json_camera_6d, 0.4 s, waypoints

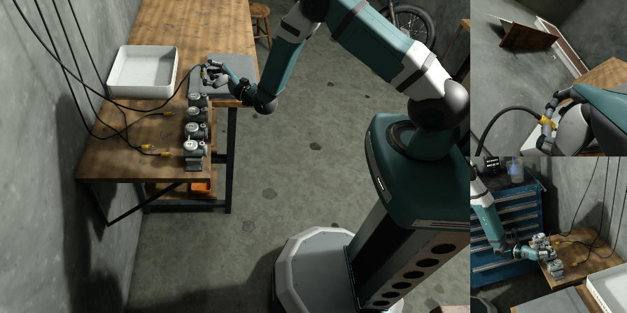R -114 -265 1056, -100 3 4, -1 -85 53, 1, tips 18 35 106, 23 56 108, 6 45 63. Base. Camera 771, 4 -67 -74
{"arm": {"position": [-0.114, -0.265, 1.056], "rotation": [-0.046, -0.527, -0.849, -0.006, -0.849, 0.528], "gripper": 0.001, "thumb": [0.018, 0.035, 0.106], "index": [0.023, 0.056, 0.108], "middle": [0.006, 0.045, 0.063]}, "base": [0.000, 0.000, 0.000]}

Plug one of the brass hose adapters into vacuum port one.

{"arm": {"position": [-0.114, -0.243, 1.082], "rotation": [0.122, -0.579, -0.806, 0.001, -0.812, 0.584], "gripper": 0.000, "thumb": [0.022, 0.046, 0.100], "index": [0.021, 0.045, 0.101], "middle": [0.006, 0.046, 0.062]}, "base": [0.000, 0.000, -0.001]}
